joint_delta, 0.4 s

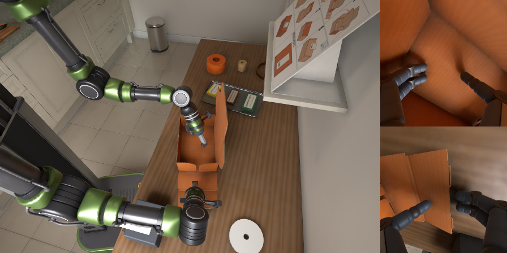R joints 15 7 80 51 -94 82, 499 -216 10, 2 19 -98, -11 -97 -19, 42, tips 0 -31 130, 12 28 131, -12 29 131. L joints -13 7 83 31 -63 117, 543 74 12, 10 6 -99, 41 -91 -1, 60, tips 0 40 137, 12 -37 139, -12 -37 138. Torso joints 749. Base. Camera 489 -457 812, 2 60 -80, 99 -9 -4

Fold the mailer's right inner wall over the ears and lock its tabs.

R486493508500510510501t500500500i500501500m500500500 L500501485503514491504t500504502i500500500m500501503 B500500500
